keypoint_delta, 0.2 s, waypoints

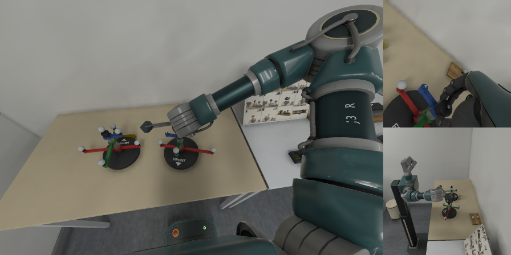R -54 446 319, 0 100 0, -20 0 98, 25, tips 15 26 124, 24 65 126, 6 66 125, -10 40 66, -22 39 59. Base. Head -8 52. Camera 631, 0 79 61, 100 0 0

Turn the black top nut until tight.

R501500500488500514511500485t500501500i500498500m500496500r500500500l500500500 B500500500 E500500
